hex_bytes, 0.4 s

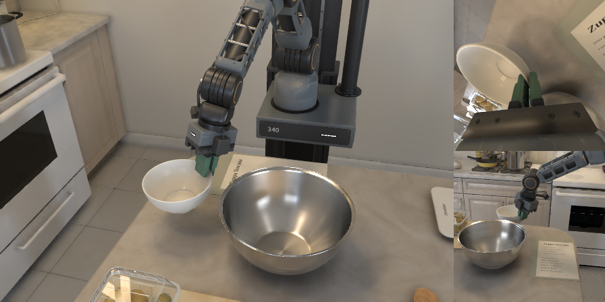R -66 538 750, -23 96 -16, 79 28 55, 6. Camera 659, -2 55 84, 100 3 0

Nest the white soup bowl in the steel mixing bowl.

5E2803461800800800FFF
